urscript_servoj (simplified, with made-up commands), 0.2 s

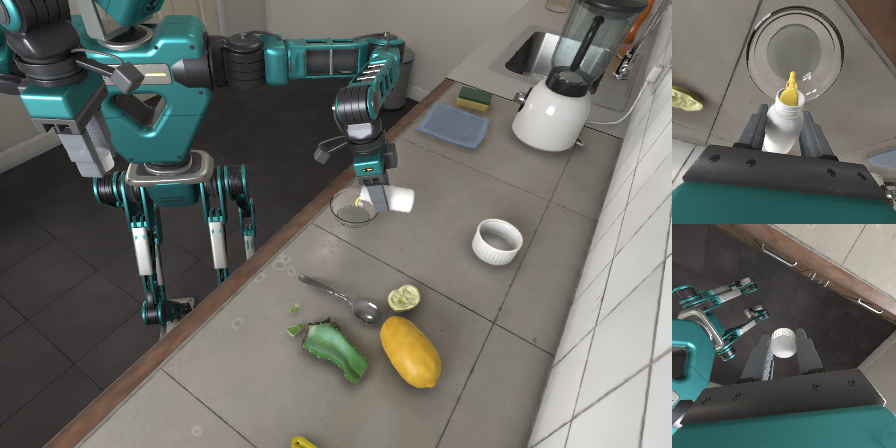R joints 147 0 -124 75 -27 86 -29, 410 20 265, 0 0 -100, 99 -14 0, 33. L joints 90 95 -80 123 -105 100 -83, 332 476 78, 11 32 -94, -95 32 -1, 44. Torso joints 121. Camera 912 248 638, -67 16 -73, 16 98 6
right: servoj([2.5615, 0.0029, -2.1683, 1.3032, -0.4706, 1.4978, -0.5011])
right: rq_move(164)
left: servoj([1.5649, 1.6601, -1.4046, 2.1480, -1.8320, 1.7484, -1.4549])
left: rq_move(134)
set_torso([0.121])

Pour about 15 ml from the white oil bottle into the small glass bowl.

right: rq_move(174)
left: servoj([1.5621, 1.6591, -1.4051, 2.1557, -1.8445, 1.7500, -1.4479])
left: rq_move(141)
